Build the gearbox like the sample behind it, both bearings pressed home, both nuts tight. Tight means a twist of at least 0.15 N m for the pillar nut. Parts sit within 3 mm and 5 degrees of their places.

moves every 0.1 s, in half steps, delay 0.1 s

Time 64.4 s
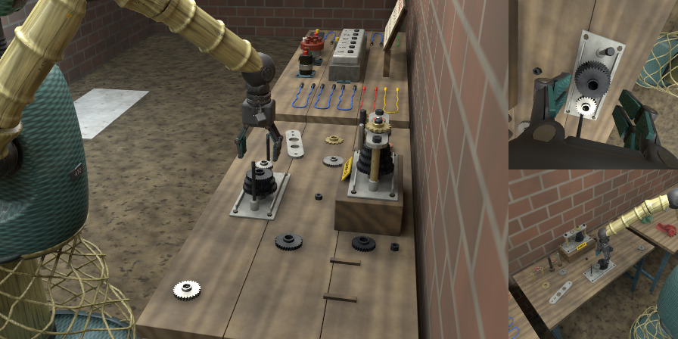C526 R500651600500600500403500523082e417528545

R500438500500500500460
R502458501499500502469
R500476500
R500490500500500500500
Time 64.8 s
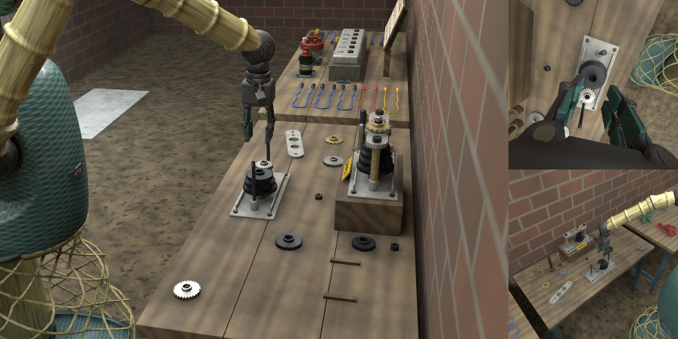C526 R500639600500600500403500523043e412524543

hold
hold
hold
hold
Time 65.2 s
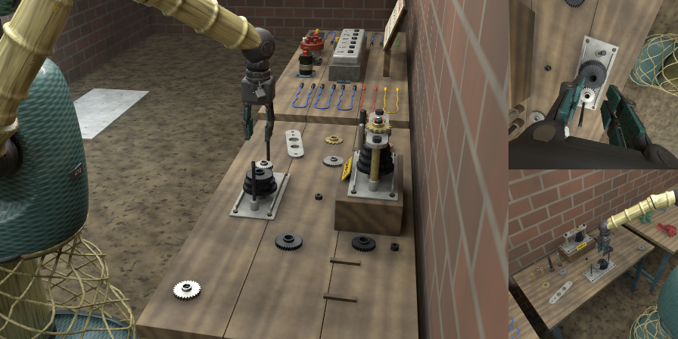C526 R500638600500600500403500523040e411523543

hold
B500500501
B502500508
B505500519
B508500530
R502502504 B511500541
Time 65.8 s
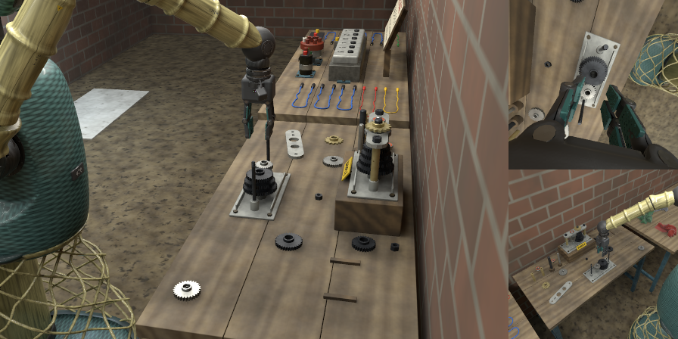C526 R501638604500600500402500520040e414523544

B514501551
R500500503 B516501559
R500500503 B518501564
B519501570
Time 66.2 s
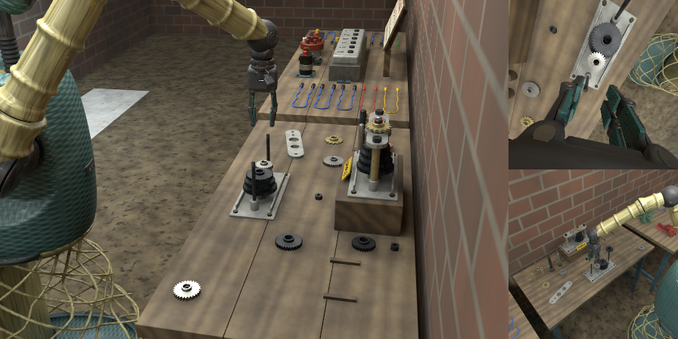C526 R504638629500600500400500505040e426523557

R499500502 B520501575
B521502576
B521502577
B520501574
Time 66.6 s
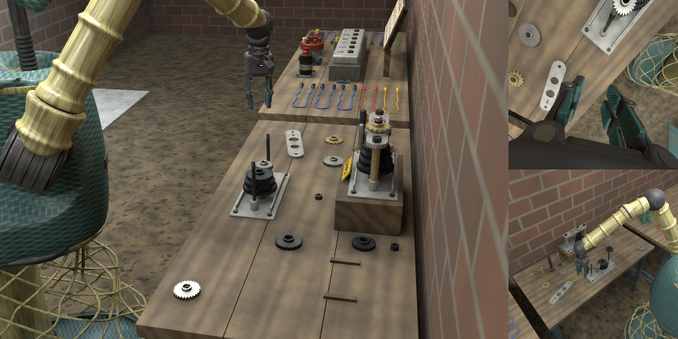C526 R500638667500600500402500483040e441523579

B519501569
B518501566
B517501560
B514501551
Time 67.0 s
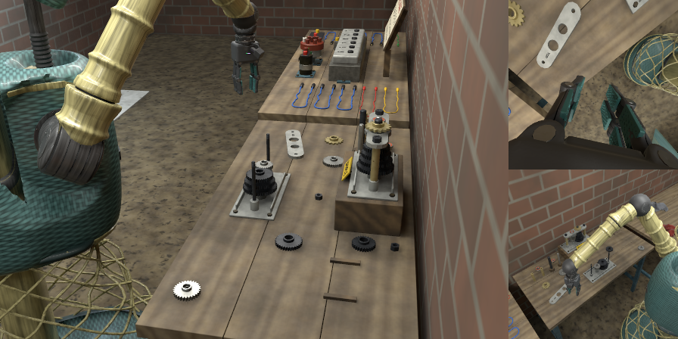C526 R489638701500600500408500462040e451523602

B511501540
R500496497 B508501529
R502498497 B505500518
B502500508
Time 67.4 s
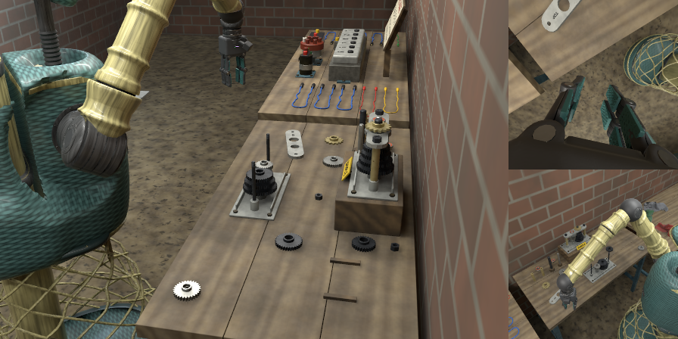C526 R480638720500600500413500450040e454523617

hold
R500498497
hold
hold
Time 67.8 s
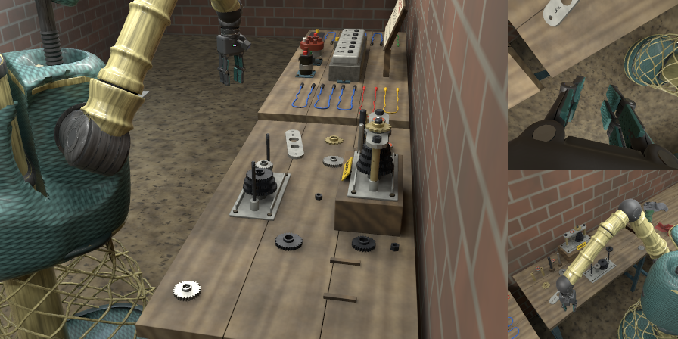C526 R479638721500600500414500449040e454523618

hold
R500488500
R507476497500502500500
R529476484500506500500
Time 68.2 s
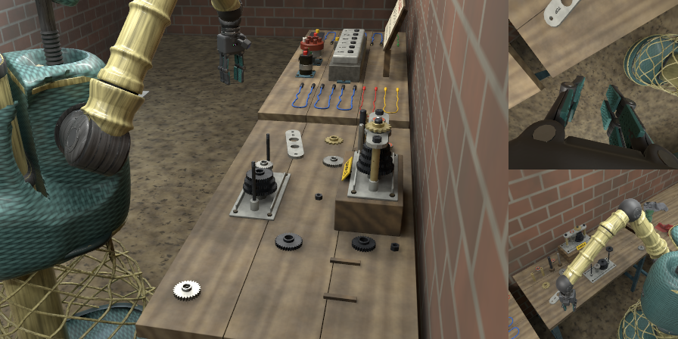C526 R479636721500600500414500449040e454523618

R555482468500512500500
R580490456500516500500
R591496452500520500500
R595502449500520500500
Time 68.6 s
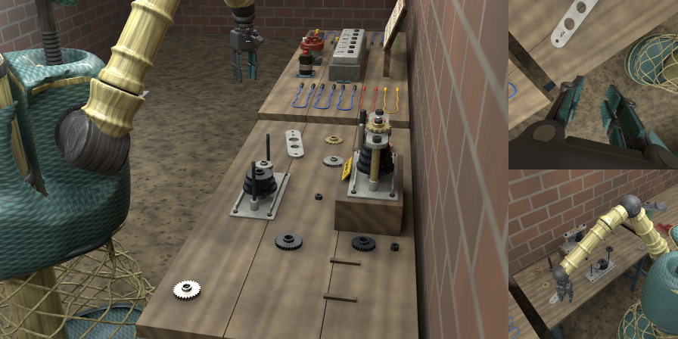C526 R493633713500600500409500458040e458522612

R597504449498520499500
R599506447498522499500
R595506449500520500500
R595506449500520500500
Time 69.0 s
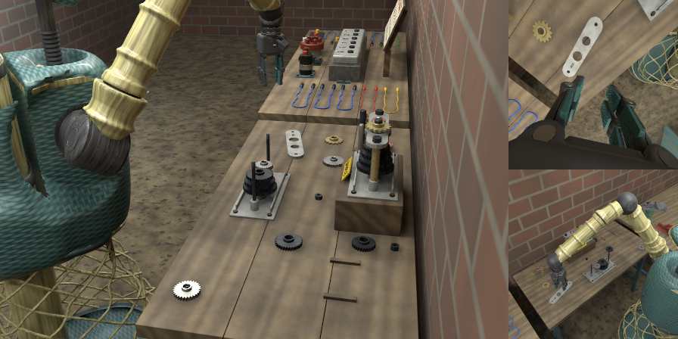C526 R514634702500600500404500473040e466523606

R596506448498520499500
R596504448498520499500
R595506449498520499500
R596506448500520497500
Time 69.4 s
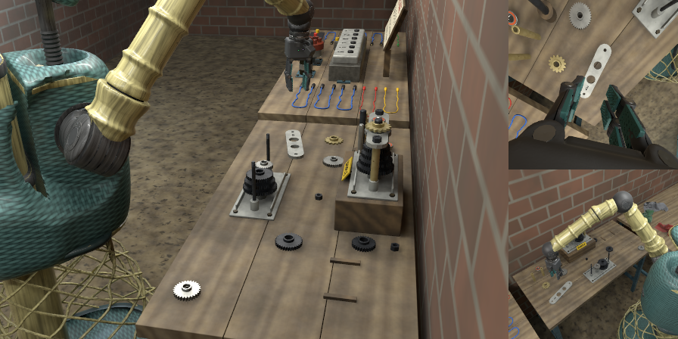C526 R536635690499600500401499488040e474527600

R596506448500520497500
R596506448498522499500
R597506449500522500500
R596510451500520500500
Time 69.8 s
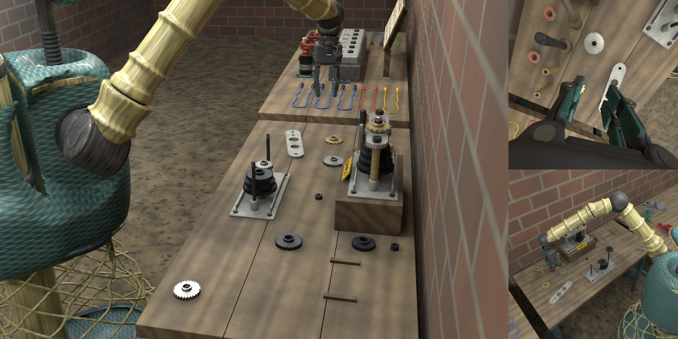C526 R557636678500600500400500505040e482532596

R593510448498520499500
R584512454500518497500
R572514460500516497500
R548518473498510499500
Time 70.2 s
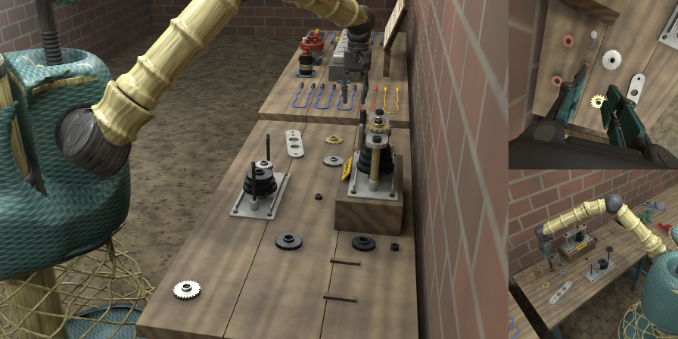C526 R577638668500600500402500519040e491539594

R526516487500506500500
R510508497
R501500498
hold
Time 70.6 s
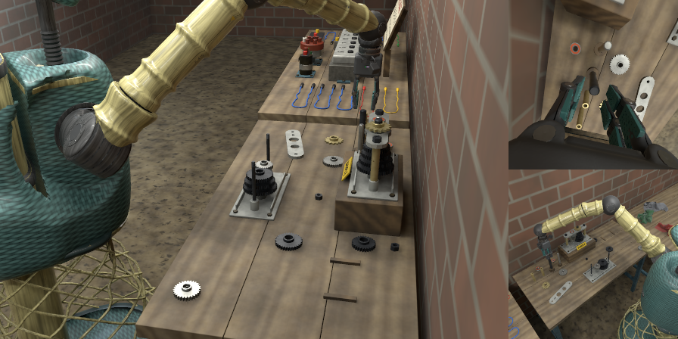C526 R583641665499600500403499523040e496543593

hold
R498504503
R497512505
R497524505
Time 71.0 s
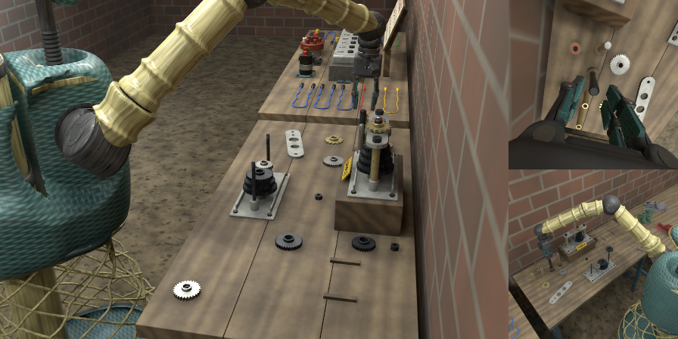C526 R582641665500600500403500523040e495543593

R498534503
R499540502
R498538499
R498526499
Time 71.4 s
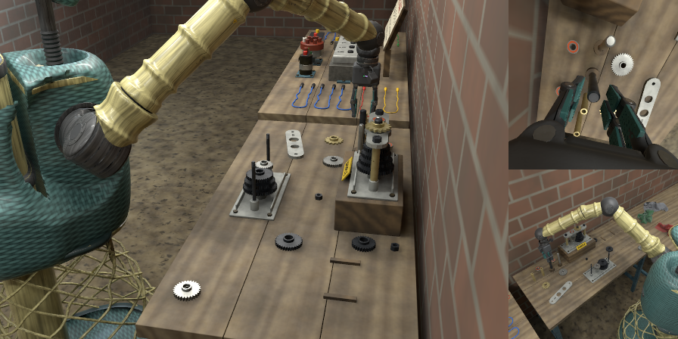C526 R582649665500600500403500523040e497545595

R499514502
R499506502
hold
R498500499500500500460
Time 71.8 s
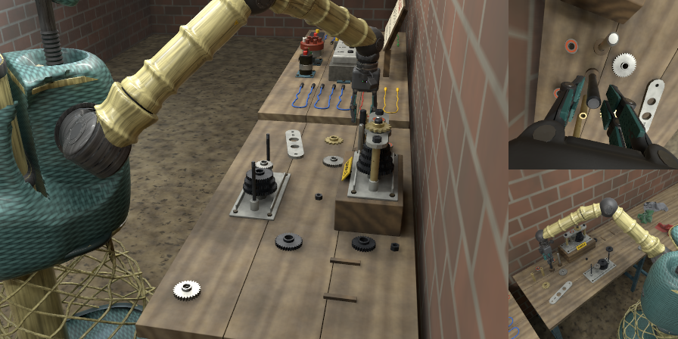C526 R582652665500600500403500523040e498546595

hold
hold
hold
R499498502
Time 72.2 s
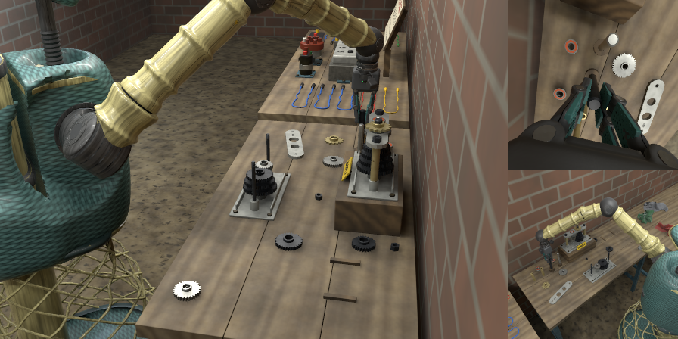C526 R582652665500600500403500523018e498546595

R500488500
R500472500
R498446499
R492428494
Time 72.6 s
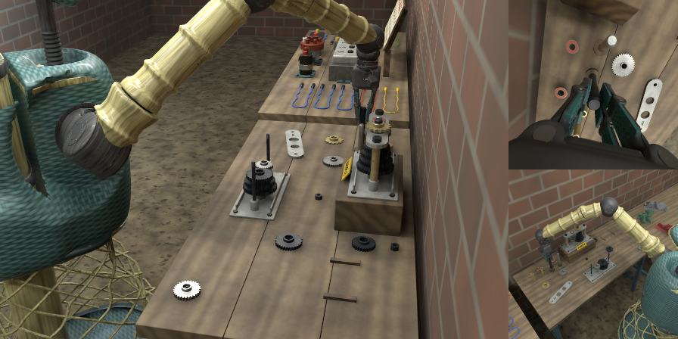C526 R582650665500600500403500523018e497546595

R471436479
R446456459
R429468445
R419472435
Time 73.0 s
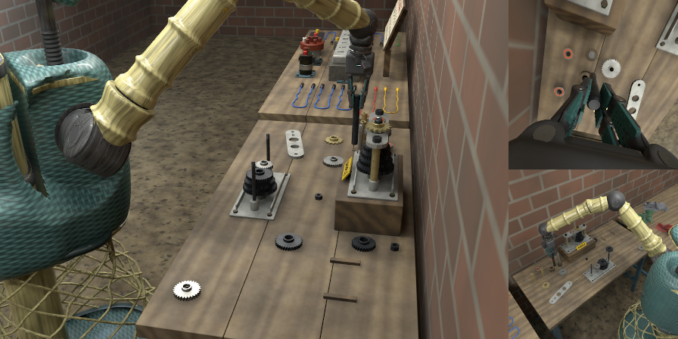C526 R574638659500600500403500523018e490536589

R414474434e443440432
R414476434e443446432
R415478433e439450434
R414480432e436452435
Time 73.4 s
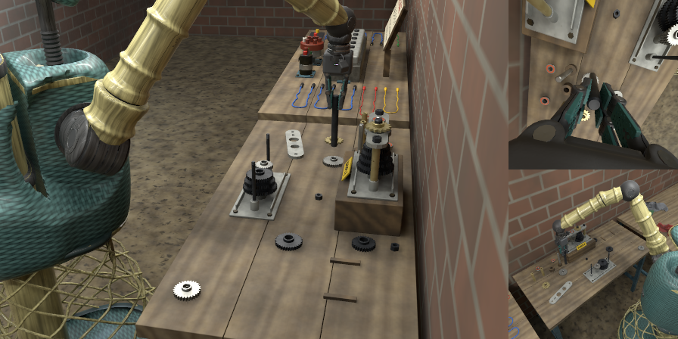C526 R556633644500600501403500524018e477523574

R414480432e433456435
R414478432e430460436
R414480432e429466435
R420480436e432470440
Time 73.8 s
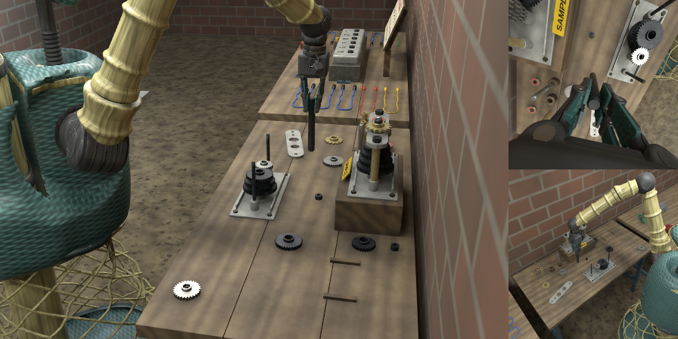C526 R539630630500600501403500524018e462513560

R445486456e453482459
R472492478e476492478
R487496491e488496489
R487496491498498499500e491496489
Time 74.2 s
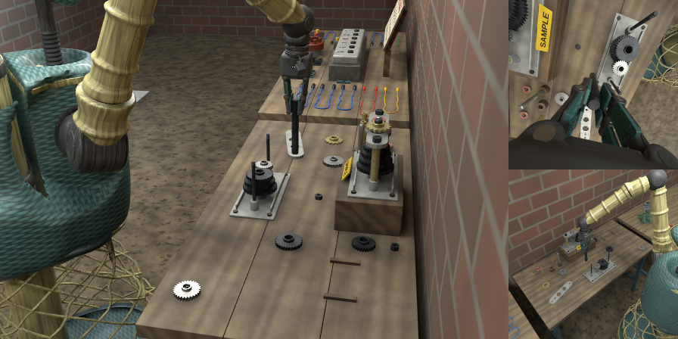C526 R526627620500600500403500524018e452508550

R485494490e490498486
R485494490500500500500e495500479
R483496490499500504500e526520440
R483496490e558544394
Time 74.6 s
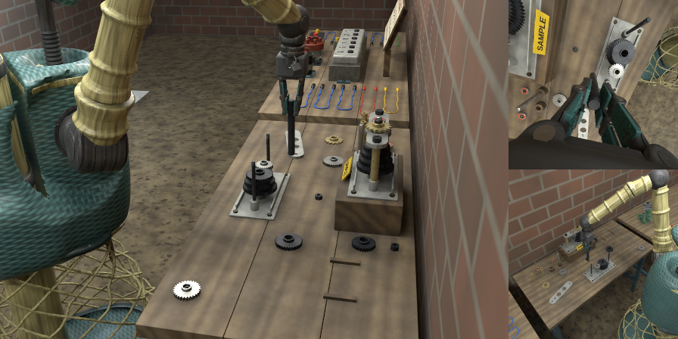C526 R523627618500600500403500523018e450508547

R490494486501500498500e569562375
R492490487e548550401
R487492491e520530443
R483494493e508518461
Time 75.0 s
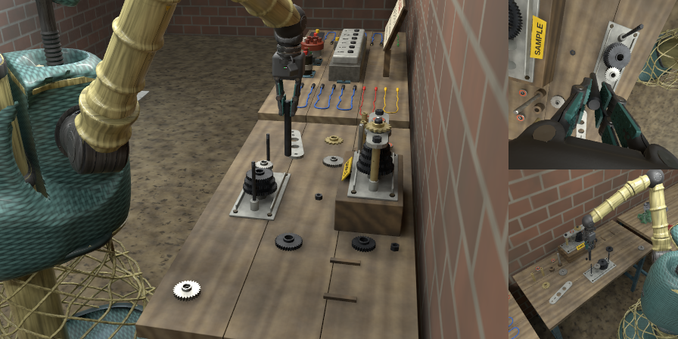C526 R521626615500600500403500523018e461518525

R474494484e522538437
R470492474e537562406
R467492467e539574403
R465492470e534574411
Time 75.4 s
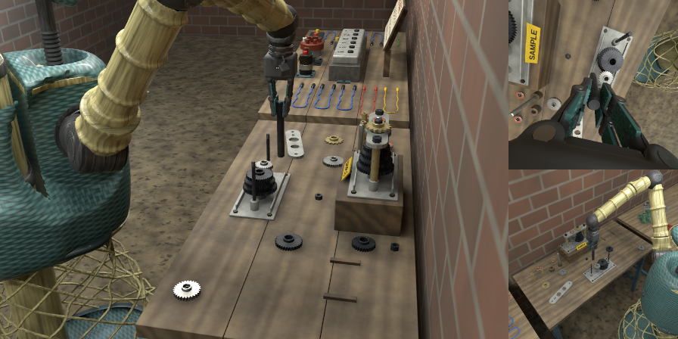C526 R515626612500600500403500523018e466527510

R459492471500500500500e531576419
R449496461e531590412
R446500455e530598413
R462508468e524576441
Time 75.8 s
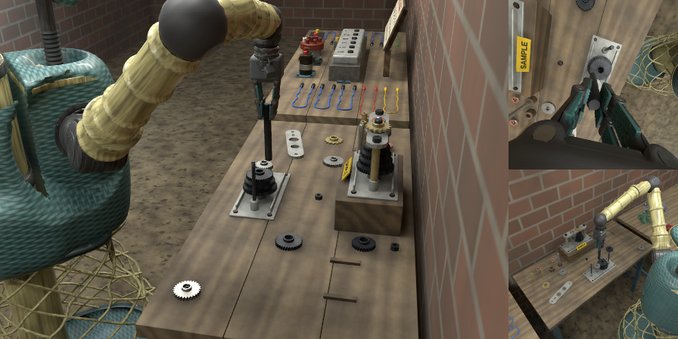C526 R505625603501600500403501523018e473544491

R479514488e517544473
R490510500e510518493
hold
hold
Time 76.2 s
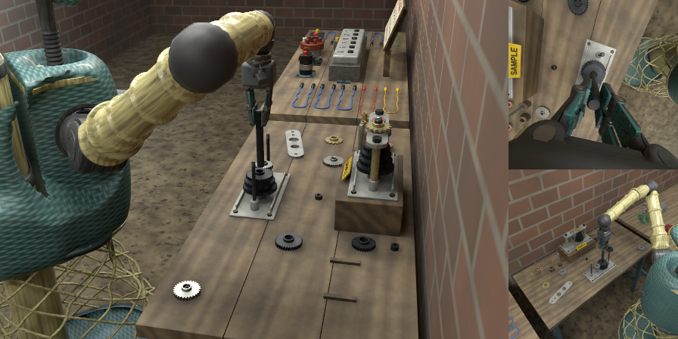C526 R501627600500600500403500523018e477556482

hold
hold
hold
hold
hold
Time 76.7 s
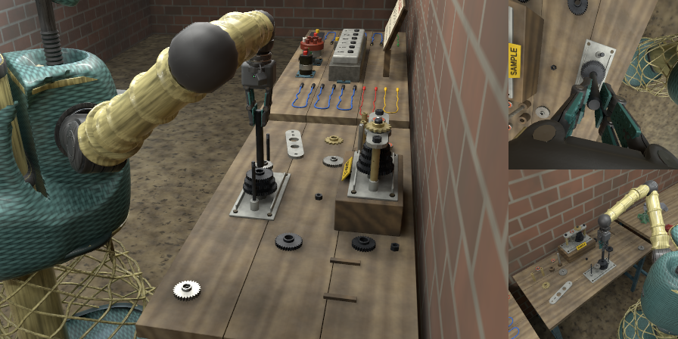C526 R501627600500600500403500523018e477556482

R499498502
R498500503e507506500
R498502503e513516499
R498502503501502498500e513518499
R498502503e514520498
